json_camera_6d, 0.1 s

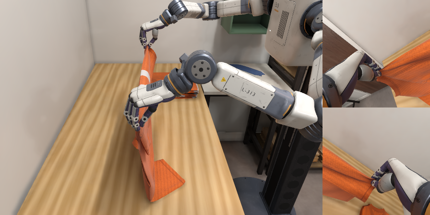R -76 -294 1213, -26 82 50, -96 -21 -16, 0, tips 16 33 123, 21 47 125, 5 46 125, -12 47 122, -28 49 109. L -61 37 680, -26 83 50, 97 21 16, 0, tips 16 -38 126, 22 -52 126, 6 -54 126, -12 -47 122, -27 -49 109. Base. Camera 1570, 1 -85 -52
{"right": {"position": [-0.076, -0.294, 1.213], "rotation": [0.032, 0.528, -0.849, -0.965, -0.206, -0.164], "gripper": 0.000, "thumb": [0.016, 0.033, 0.123], "index": [0.021, 0.047, 0.125], "middle": [0.005, 0.046, 0.125], "ring": [-0.012, 0.047, 0.122], "little": [-0.028, 0.049, 0.109]}, "left": {"position": [-0.061, 0.037, 0.680], "rotation": [-0.028, -0.523, 0.852, 0.965, 0.207, 0.159], "gripper": 0.000, "thumb": [0.016, -0.038, 0.126], "index": [0.022, -0.052, 0.126], "middle": [0.006, -0.054, 0.126], "ring": [-0.012, -0.047, 0.122], "little": [-0.027, -0.049, 0.109]}, "base": [0.000, 0.000, 0.000]}

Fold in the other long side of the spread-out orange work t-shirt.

{"right": {"position": [-0.100, -0.277, 1.222], "rotation": [0.031, 0.527, -0.849, -0.964, -0.209, -0.165], "gripper": 0.000, "thumb": [0.021, 0.071, 0.103], "index": [0.018, 0.025, 0.113], "middle": [0.005, 0.035, 0.118], "ring": [-0.012, 0.048, 0.122], "little": [-0.028, 0.050, 0.109]}, "left": {"position": [-0.084, 0.055, 0.689], "rotation": [-0.029, -0.521, 0.853, 0.964, 0.210, 0.161], "gripper": 0.000, "thumb": [0.021, -0.084, 0.099], "index": [0.018, -0.026, 0.113], "middle": [0.005, -0.040, 0.119], "ring": [-0.012, -0.048, 0.122], "little": [-0.027, -0.049, 0.109]}, "base": [0.000, 0.000, 0.000]}
